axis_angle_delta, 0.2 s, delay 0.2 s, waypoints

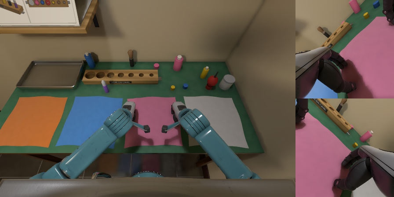R 403 -124 776, 1 0 -100, 100 0 1, 43, tips 15 18 124, 21 75 125, 4 76 125. L 405 72 776, 2 0 -100, -100 0 -2, 52, tips 15 -13 124, 21 -80 126, 4 -80 125. Base. Head 0 57. Camera 134 0 1362, 54 0 -84, 0 -100 0

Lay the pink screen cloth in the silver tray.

right position: 0.1 0.0 0.7; rotation: -0.10 -0.99 -0.05 0.4; gripper: 1.6; thumb: 0.1 1.6 -0.2; index: 0.0 -0.9 -0.2; middle: 0.0 -0.6 -0.2
left position: -0.1 0.0 0.7; rotation: -0.21 -0.97 -0.10 0.1; gripper: 5.6; thumb: 0.0 0.2 0.0; index: 0.0 -0.2 0.0; middle: 0.0 -0.2 0.0
base: 0.0 0.0 0.0
head: 0.1 0.0
